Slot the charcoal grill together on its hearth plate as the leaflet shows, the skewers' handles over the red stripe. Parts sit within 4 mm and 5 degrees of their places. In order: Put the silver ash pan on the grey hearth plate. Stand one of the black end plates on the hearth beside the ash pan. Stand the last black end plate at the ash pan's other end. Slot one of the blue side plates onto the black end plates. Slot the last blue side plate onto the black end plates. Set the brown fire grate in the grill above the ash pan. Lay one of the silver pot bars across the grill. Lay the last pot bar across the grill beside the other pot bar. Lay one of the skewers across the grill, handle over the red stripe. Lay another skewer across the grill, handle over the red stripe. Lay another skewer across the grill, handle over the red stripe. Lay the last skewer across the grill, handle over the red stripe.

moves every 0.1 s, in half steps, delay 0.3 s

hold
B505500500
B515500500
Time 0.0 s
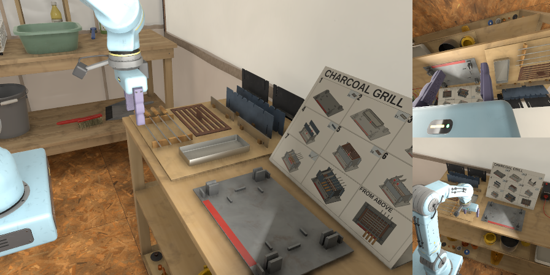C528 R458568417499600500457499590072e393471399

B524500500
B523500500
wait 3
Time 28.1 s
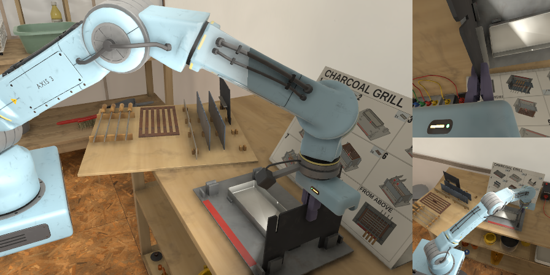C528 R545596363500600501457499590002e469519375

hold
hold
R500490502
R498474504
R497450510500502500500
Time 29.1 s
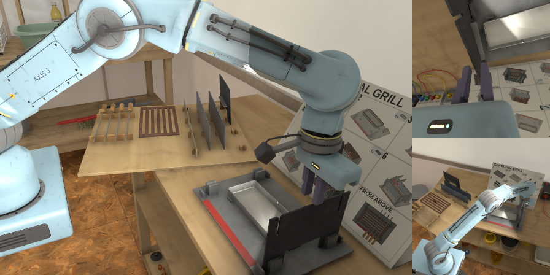C528 R544582371498600501465499594018e466513380

R479498607499534508500
R481500607500534506500
R481500607500534506500
R481500605501534508500
R481500607501534508500
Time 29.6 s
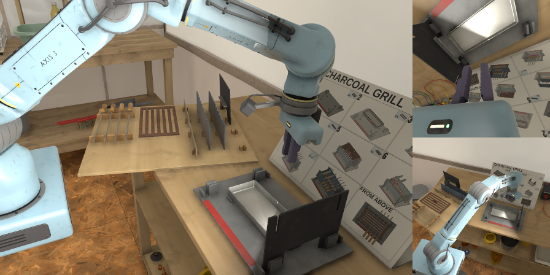C528 R539581397493600501493498600018e464508396

R479498605502534506500
R481500605504534506500e495500544
R481500607504534506500e495502544
R480500609504534506500
R480500609504534504500
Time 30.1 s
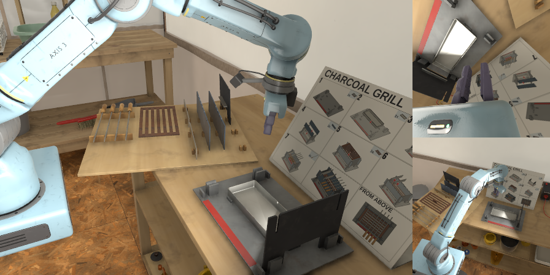C528 R534581426487599506525498597018e463507410

R481498607504534504500
R481498605504534506500
R483498607506534504500
R483500607506534504500
R480500609506534504500
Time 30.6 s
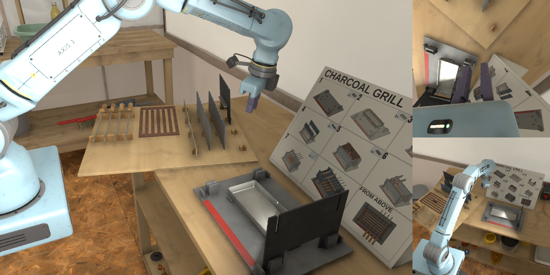C528 R528580458485598514557497582018e462509424

R481500605506532504500
R481498607506534502500
R482498609508534503500
R483500607508534503500
R483498605506534502500
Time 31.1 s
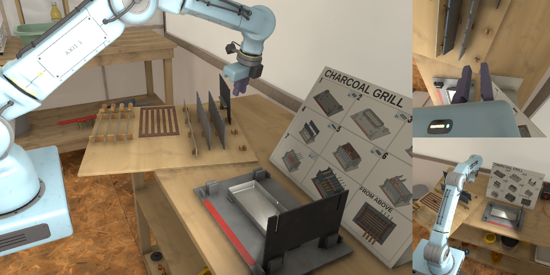C528 R523580488487596523580496559018e459514438

R480498609506534500500
R483500607508534501500
R485502601508532501500
R485506593506530500500
R487510573506524500500
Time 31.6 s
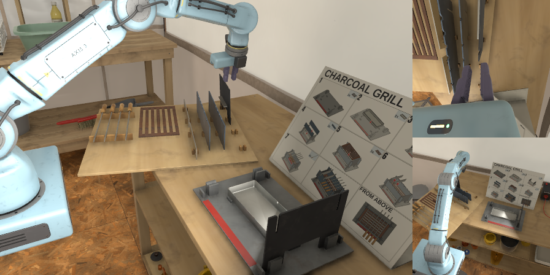C528 R519580516494595532595495531018e455521453

R493514546504516500500
R498512522
hold
hold
hold
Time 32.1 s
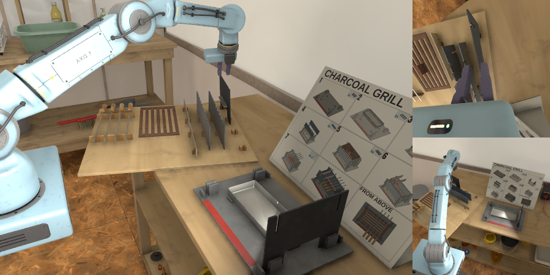C528 R517583530499594535599495515018e453530462

hold
R500512500500502500500
R498526500
R498536502
R500540500500500498500
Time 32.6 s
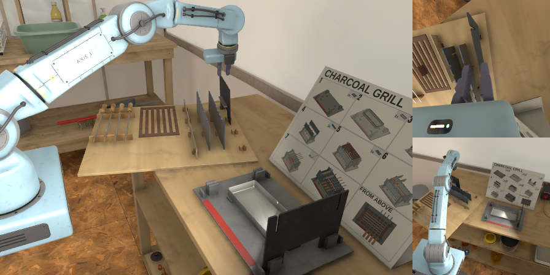C528 R517584530499594535599495515018e453530462

R500542500
R500538500
R498526500
R498516498
R498506500
